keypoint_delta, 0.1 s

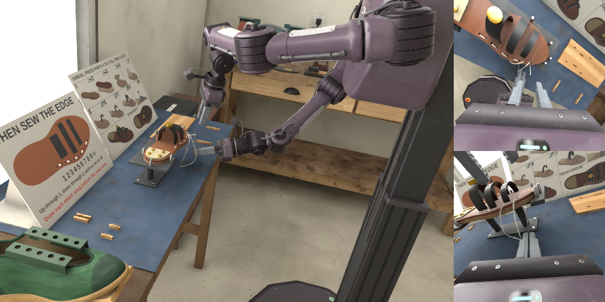R -18 599 1173, -96 28 -6, 2 27 96, 1. L -15 475 1179, -18 98 12, -23 -16 96, 26. Base. Camera 646, 6 44 89, 99 -14 0

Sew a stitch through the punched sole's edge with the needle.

R506497504499493494499496484 L502504501500499503513501507 B500500500
